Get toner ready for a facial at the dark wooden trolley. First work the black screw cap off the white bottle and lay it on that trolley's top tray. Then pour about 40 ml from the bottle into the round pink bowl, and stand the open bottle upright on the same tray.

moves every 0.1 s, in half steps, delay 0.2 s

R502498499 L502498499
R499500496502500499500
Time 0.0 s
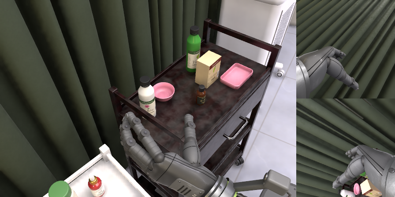C547 R585597452411483457454518587081t513490603i518589604m503590605r489590602l476588586e666654408 L502580309478485596588539526080t513510603i518411604m503411605r489410602l476412586e575655256

R493500491508498498500
R481502484515496496500
R469502478525492493500 L501500498
R458502470532490489500t500501500i500499500m500499500r500499500
R449504465540488487500
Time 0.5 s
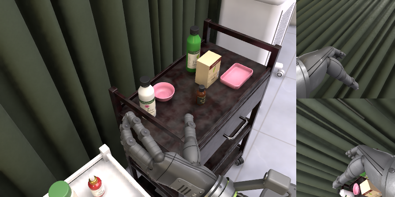C547 R582597450412488454453513587081t513490603i518589604m503590605r489590602l476588586e666654409 L502579309478485596588539526080t513510603i518411604m503411605r489410602l476412586e575655256

R443504460546488485500t500504501i500498501m500498500l500499500
R440504456548486485500t500502501m500497500r500498500l500498501
R440504456548486485500t500499500i500500501m500499500r500499500l500499500
R440504455547486483500t500500501i500499500m500499500r500498500l500499501
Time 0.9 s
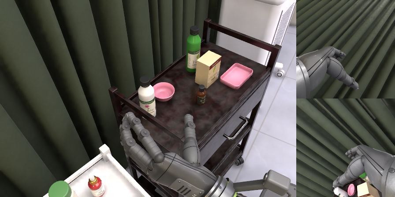C547 R573599444415507448447497585081t513492604i518587605m503588605r489588602l476587586e664651414 L502580309478485596588539526080t513510603i518411604m503411605r489410602l476412586e575655256

R440506455547486483500t500499500i499500500m500501500r500501500l500501500
R440504455548486485500t500501500i500501500m500499500r500499500l500500501
R440504455548486485500t500499500m500499500r500501500
R440504455548486485500t500501500r500499500
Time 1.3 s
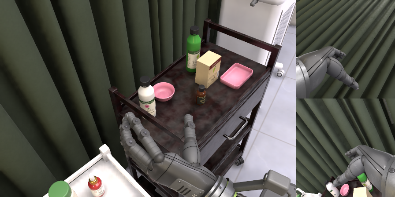C547 R564600438420526446441482579081t513492604i517585606m503587605r490588602l476587586e659647421 L502580309478485596588539526080t513510603i518411604m503411605r489410602l476412586e575655256

R439504453548486485500
R439506453548486485500i500499500
R439504453548486485500
R439504453550486484500r500499500l500499500
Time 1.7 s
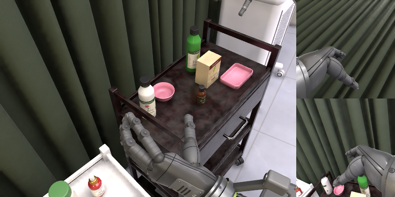C547 R552602430429550450431467565081t513493604i518586605m503586605r490587602l476586587e652642427 L502580309478485596588539526080t513510603i518411604m503411605r489410602l476412586e575655256

R439504453550486484500
R440506450548486485500t500501500i500499500m500498500r500498500l500498501
R442508448548486485500t500501501r500499500l500500501
R442512448548486485500t500502501i500498500m500499500l500499501
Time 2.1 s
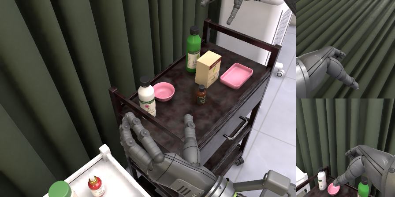C547 R543604423437566459424459551081t513493604i518586605m503586605r490586602l477585587e642636431 L502580309478485596588539526080t513510603i518411604m503411605r489410602l476412586e575655256

R443514445548486485500m500499500r500499500l500498501
R445516445548488485500t500501500i500499500l500501499
R445514443548486485500t500504501i500497501m500499500r500498500l500499501e431462498
R447516442548486485500t500517502i500490501m500495500r500497500l500499501e434452502
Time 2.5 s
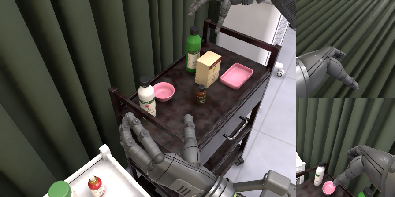C547 R533607415448582476416455531076t513495605i517583605m503584605r490584602l476583588e631631431 L502580309478485596588539526080t513510603i518411604m503411605r489410602l476412586e575655256

R447516444548486485500t500502500i500499500m500499500e435448499
R447518444548486485500t500515501i500492501m500495501r500497500l500497501e438440501
R447518444548486485500t500493498i500503499m500499500l500499501e434438495
R447518442548486485500t500501500i500498500m500497500r500498500l500498501e434430494
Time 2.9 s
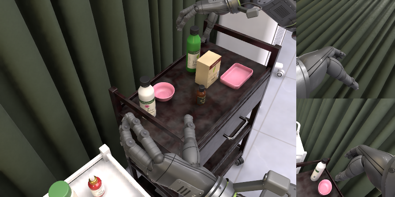C547 R525610407456589493411457514064t513503606i517578606m503582605r490582602l476582589e620623431 L502580309478485596588539526080t513510603i518411604m503411605r489410602l476412586e575655256

R447518444548486487500t501514499i500492500m500494499e431434484
R447518444548486487500t500497500i500501500m500499500r500498500l500498501e431436476
R447520444548486485500t500509499i500495500m500496500e430440465
R447520442548486485500t499488498i500505499m500501500r500499500e431434461
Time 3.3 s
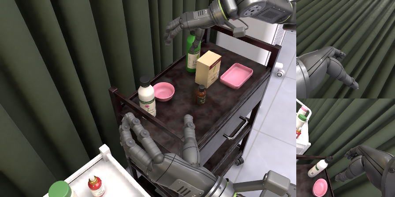C547 R516613399464592515407464496051t513511606i517572606m503576605r490580602l476580590e609612430 L502580309478485596588539526080t513510603i518411604m503411605r489410602l476412586e575655256

R447522442548486485500t500494498i500502499r500498500l500499500e432424457
R447522444548486485500m500499500r500499500e435416452
R447528452548486485500t500501500i500499500r500498500l500498501e439426444
R448538463546486485500t500501500i500499500m500499500r500499500l500498501
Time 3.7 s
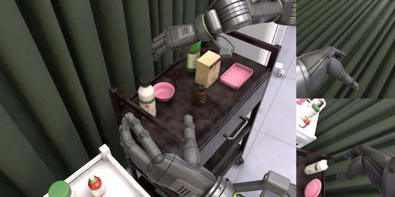C547 R505618389471587540405478479061t513503604i518576605m503576605r490577602l477578590e598600423 L502580309478485596588539526080t513510603i518411604m503411605r489410602l476412586e575655256

R450550477544486486500t500504500i500498500m500499500r500497500
R452558493540488487500t500513500i500494500m500497500
R461556501533490491500t500505500i500497500m500498500
R472546506523492494500t500497500i500501500m500499500
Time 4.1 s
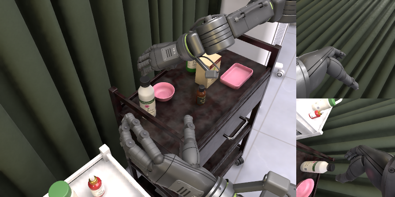C547 R498624385474578557405492469056t513506605i517574605m503575605r490575602l477576591e590595413 L502580309478485596588539526080t513510603i518411604m503411605r489410602l476412586e575655256

R485530504513494496500m500501500
Ri500502500
hold
hold
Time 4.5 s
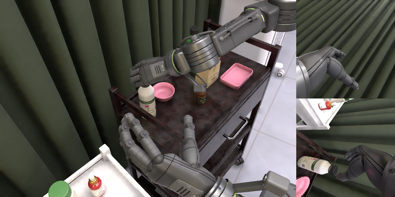C547 R493631387475571566406500465055t513506605i518574605m504573605r490574602l477576591e587596408 L502580309478485596588539526080t513510603i518411604m503411605r489410602l476412586e575655256

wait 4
R504498501
hold
hold
Rl500499500
R504504505
R502512514t500502500i500498500m500498500r500498500l500498500
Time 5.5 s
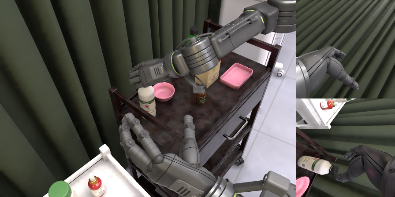C547 R493631387475571566407500464056t513505605i518574605m504574605r490574602l477575592e587596409 L502580309478485596588539526080t513510603i518411604m503411605r489410602l476412586e575655256

R501526527t500508500i500496500
R499536535t500501500i500498500m500498500l500497500
R496538538t500501500i500499500r500496500l500497500
R496534537t500509499i500494500m500496500l500497500
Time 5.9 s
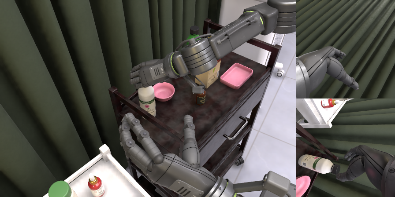C547 R492635390475571566407500464049t513510605i517571605m504572605r490573602l477573592e588598410 L502580309478485596588539526080t513510603i518411604m503411605r489410602l476412586e575655256

R497526528t500501500i500498500m500498500r500498500
R499516517t500506500i500496500m500497500r500499500
R501508510t500497500i500501500
hold
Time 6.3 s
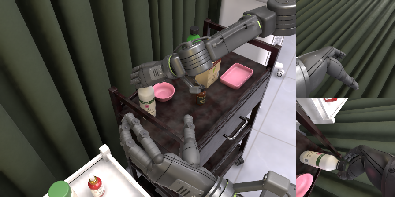C547 R491640395475571566407500464043t513513605i517568605m504569605r490569602l477570592e589601411 L502580309478485596588539526080t513510603i518411604m503411605r489410602l476412586e575655256

hold
Rt500503500i500497500m500497500r500497500l500497500
Rt500505500i500495500m500495500r500495500l500494500
R502498499i500495500m500495500
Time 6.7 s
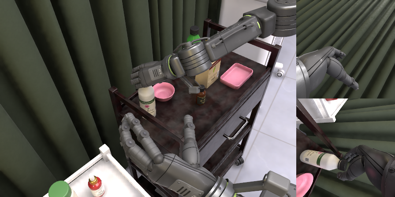C547 R491640395475571566407500464041t513513604i517567605m504567605r490568602l477568592e589601411 L502580309478485596588539526080t513510603i518411604m503411605r489410602l476412586e575655256

Rt500504500i500495500m500495500r500495500l500494500
Rt500504500i500495500m500495500r500495500l500494500
Rt500504500i500495500m500495500r500495500l500495500
Rt500504500i500494500m500495500r500495500l500495500
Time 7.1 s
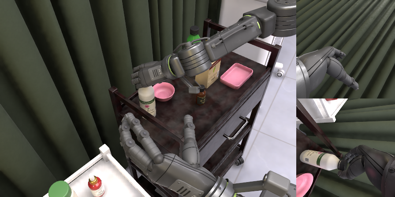C547 R491640395475571566407500464030t513518604i517560605m504560605r490561602l477560592e589601411 L502580309478485596588539526080t513510603i518411604m503411605r489410602l476412586e575655256

Rt500499500i500494500m500497500r500495500l500495500
Rt501511498i500494499m500497499r500494500
Rt502524493i500490497m500495498
Rt503534487i500485495m500493497
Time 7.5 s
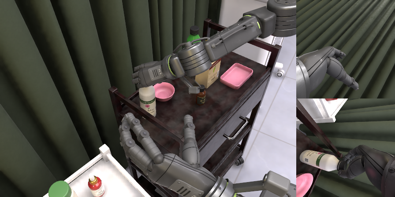C547 R491640395475571566407500464027t513517605i518557606m504558606r490556602l477555592e589601411 L502580309478485596588539526080t513510603i518411604m503411605r489410602l476412586e575655256

Rt503531488i499484494m500491497
Rt503530488i499480493m500487496r500497500l500498500
hold
hold
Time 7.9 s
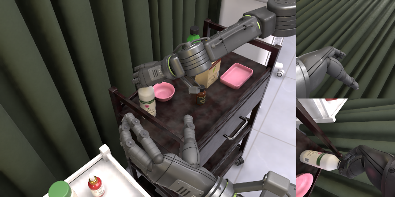C547 R491640395475571566407500464024t513522604i518558606m503559606r490553602l477554592e589601411 L502580309478485596588539526080t513510603i518411604m503411605r489410602l476412586e575655256

hold
R504494501 L505504509
R507486502 L507510519499500498500
R511470503e500482508 L508522537498498494500
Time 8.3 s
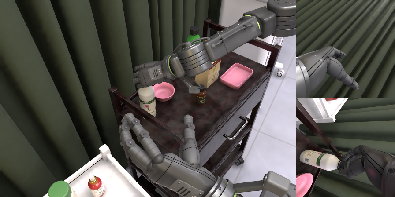C547 R491640395475571566407500464024t513522604i519558606m503559606r490550602l477553592e589601411 L502580309478485596588539526080t513510603i518411604m503411605r489410602l476412586e575655256

R518454503500502500500e504470515 L511536553495498491500
R530434502500504500500 L515552575494498485500
R540418501500506500500 L518564593493498483500
R554406500500510500500 L519572605491496482500e535524573
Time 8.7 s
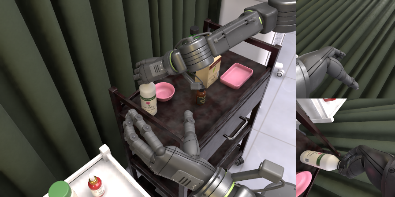C547 R494633395476571566406500465024t513522604i519558606m503558606r490550602l477553592e590597413 L503587318476488596590534526080t513510603i518411604m503411605r489410602l476412586e577659263

R566404498500512500500e520428534 L519576613490496480500e533516553
R578408495500512500500e524402535 L522580614490496480500e532512539
R585418493502514499500e529384531 L523580614490496480500e527510536
R594430495502514499500e536384525 L529580610490498480500e527508536
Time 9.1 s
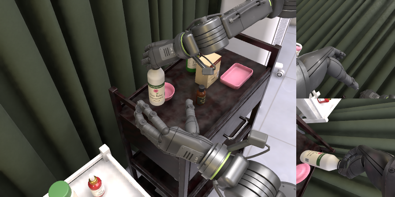C547 R504618395479571567404499470024t513522604i519558606m503558606r490550602l477553592e594587419 L505600337473496596593525527080t513510603i518411604m503410605r489410602l476412586e584662274

R596440496500514500500e539390520 L534580609490498480500e526506534
R590450496499514498500e539404514 L544580604490498480500e529506531
R578460497499512498500e533418505 L551578602490496480500e531504531
R559470496499510498500e525438501 L558578598491496482500e533504528
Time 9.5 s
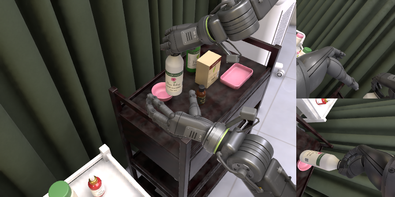C547 R517609394482570569403499476024t513522604i519558606m503558606r490550602l477553592e600569423 L510612352471503596594517528080t513510603i518411604m503410605r489410602l476412586e589664280

R541480497e518454497 L564576596493496481500e528502527
R524488497499504498500t501530488m502487495 L566576594493498481500e521502523
L565574590493498481500e510500522
L557566579491498484500e497500518
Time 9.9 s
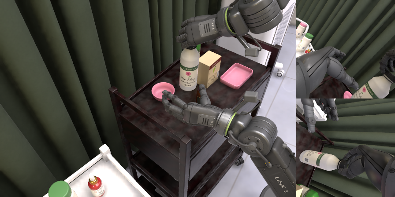C547 R525606394486571569402500480024t513522604i519558606m503558606r490550602l477553592e604561423 L519625368469510595595508530080t513510603i518411604m503410605r489410602l476412586e595664285

L548554568494498487500e487500514
L536540548495500491500e482500509
L526526532e483500505
Rt504530488 L515514517e488500501
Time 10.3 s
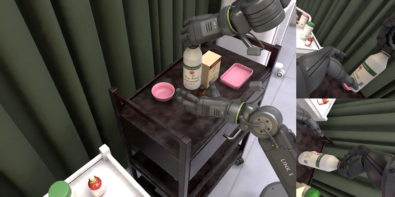C547 R526606394486571569402500481024t512521604i519557606m505559606r490550602l477553592e604560423 L528636381469516594595501531080t513510603i518411604m503410605r489410602l476412586e594664287

L508506508499500498500e492498502
Le494498502
R502498499 L502500499
hold
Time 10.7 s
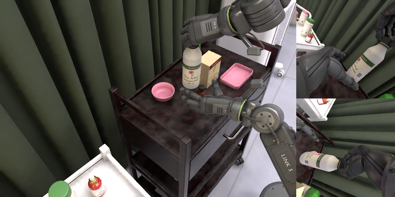C547 R526606394486571569402500481024t512521604i519557606m505559606r490550602l477553592e604560423 L529637382469517594595500531080t513510603i518411604m503410605r489410602l476412586e593664288

hold
hold
hold
R501496498 L501498498
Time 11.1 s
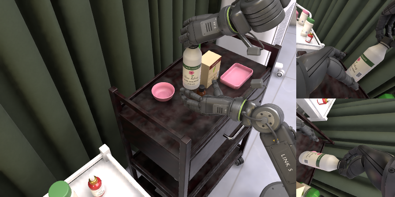C547 R526606394487571569402500481024t513521604i519557606m505559606r490550602l477553592e604560423 L529637382469517594595500531080t513510603i518411604m503410605r489410602l476412586e593664287

Rt505530487
hold
R501498498
hold
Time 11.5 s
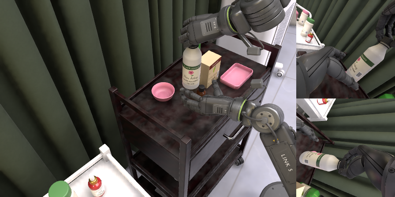C547 R526605394487571569402500481024t515522604i519558606m505558606r490550602l477553592e604560423 L529637382469517594595500531080t513510603i518411604m503410605r489410602l476412586e593664287

hold
hold
hold
hold
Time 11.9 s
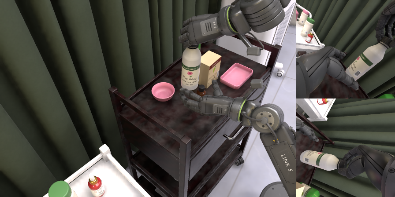C547 R525605394487571569402500481024t515522604i519558606m505558606r490550602l477553592e604560423 L529637382469517594595500531080t513510603i518411604m503410605r489410602l476412586e593664287

Rt502530488i498480493 L500498506
L496498516502500501500t500499500r500501500l500501500e482500509
L491498534507500502500i500501500m500501500e466498520
L485498550509500504500t500498501i500502501m500503500r500503500l500501501e450494529
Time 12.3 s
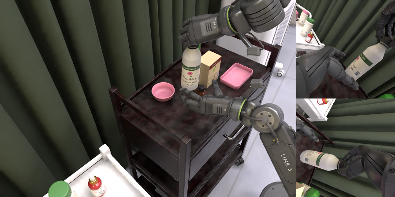C547 R526605393487571569402500481024t515521604i518558606m505558606r490550602l477553592e604560423 L529637384469516594595500531080t513510603i518411604m503411605r489411602l477413586e592664288

L482496563509500504500l500502502e437490536
L479496566509500504500t500495501i500505501r500502500l500501501e428484539
L482496561507502502500t500496501i500503501r500504500l500503502e429482534
L485496550505502503500t500484503i500507502m500504501l500502501e436482530
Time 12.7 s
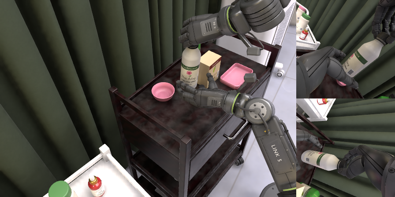C547 R525605394487571569402500481024t515521604i518558606m505558606r490550602l477553592e604560423 L526637393469511594595500531080t513507604i518414605m503413605r490413602l476415587e583663294

L489496534t500499500i500501500m500502500r500502500e456486523
L493498521t500493501i500503501m500502500r500501500e473490516
L497498511500500500500t501478499i500511501m500506500r500503500l500502501
Rt501530488 Lt502458494i499520501m500511500r500501500l501500500
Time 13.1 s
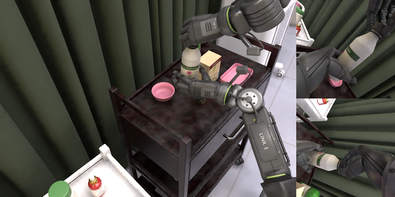C547 R525606394487571569402500481024t515521604i518557606m505558606r490550602l477553592e604560423 L524636400469509595595501531069t513500606i518420607m503416606r490416602l477417588e576660298

Lt502463492i499519500m500511500r500499500l500499500
Lt499519499i500488498m500500499r500503500l500501500
Lt500521499m500502500r500505500l500504502
Lm500505500l500505502
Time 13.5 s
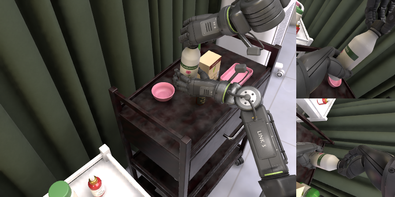C547 R526605394486571569402500481024t515521604i518557606m505558606r490550602l477553592e604560423 L523636400469509595595500531043t513481605i517425607m503426605r490418602l477418589e575660298

Li500495499m500505500r500505500l500505502
Li500497499m500505500r500505500
Lm500505500r500505500l500507501
Lm500505500r500505500l500505500
